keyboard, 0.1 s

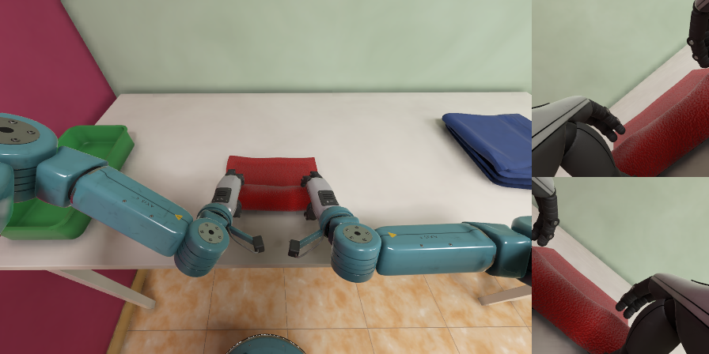R 104 449 304, -9 89 45, 0 -46 89, 62, tips 15 8 124, 21 86 125, 4 86 126. L -70 449 311, 8 89 45, 1 46 -89, 62, tips 15 -8 125, 21 -85 125, 4 -85 125. Base. Head 0 50. Camera 1292, 0 77 64, 100 0 0

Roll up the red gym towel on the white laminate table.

R> f1 L> f2
